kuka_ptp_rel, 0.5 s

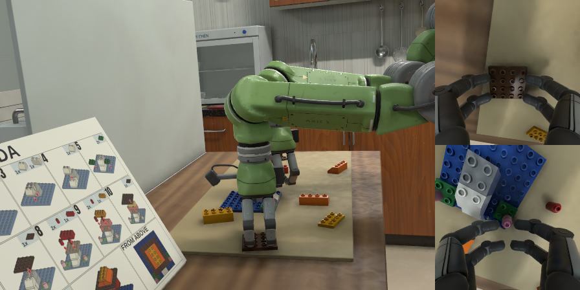R joints -20 4 23 75 136 125 -149, 486 -52 29, 2 0 -100, 57 -82 1, 21, tips 18 -19 130, 18 17 130, -18 12 128, -18 -12 128. L joints 6 -16 48 65 140 119 -120, 459 235 18, 0 0 -100, 28 -96 0, 53, tips 18 34 134, 18 -35 134, -18 -35 134, -18 34 134. Torso joints 772. Base. Camera 234 1015 366, 35 -92 -20, -94 -34 -8

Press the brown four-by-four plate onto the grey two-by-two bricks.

R: GRIP(36.8)
R: SET_thumb({thumb_x 0.0, thumb_y -2.2, thumb_z 0.5})
R: SET_index({index_x 0.0, index_y 3.4, index_z 0.0})
R: SET_middle({middle_x 0.0, middle_y 5.7, middle_z 2.0})
R: SET_ring({ring_x 0.0, ring_y -7.0, ring_z 1.8})
L: PTP_REL {A1 0.12, A2 0.16, A3 -0.27, A4 -0.15, A5 0.22, A6 -0.39, A7 0.11}
L: GRIP(52.8)
